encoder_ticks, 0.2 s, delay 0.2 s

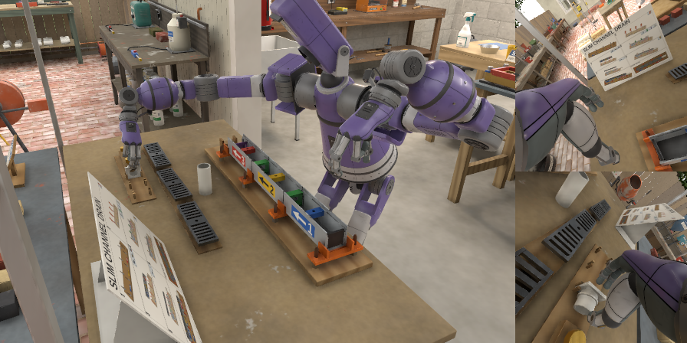R joints 104 66 -72 48 121 -76 -98, 554 -504 64, 24 -9 -97, 36 93 1, 48, tips 15 15 124, 24 78 125, 6 79 125, -10 40 66. L joints 149 74 -83 106 93 -88 24, 477 324 318, 0 0 -100, -98 17 0, 78, tips 15 0 124, 24 -93 125, 6 -93 125, -10 -40 66. Torso joints 395. Base. Camera 1193 735 728, -63 -61 -47, -69 72 0
3228,2800,1232,2589,3422,1179,928,48,15,15,124,24,78,125,6,79,125,-10,40,66,3741,2888,1100,3254,3109,1051,2320,78,15,0,124,24,-93,125,6,-93,125,-10,-40,66,395,0,0,2048

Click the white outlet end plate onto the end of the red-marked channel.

3217,2792,1196,2573,3457,1207,897,48,15,15,124,24,79,125,6,79,125,-10,40,66,3743,2887,1101,3252,3110,1049,2320,79,15,0,124,24,-94,125,6,-94,125,-10,-41,66,394,0,0,2048
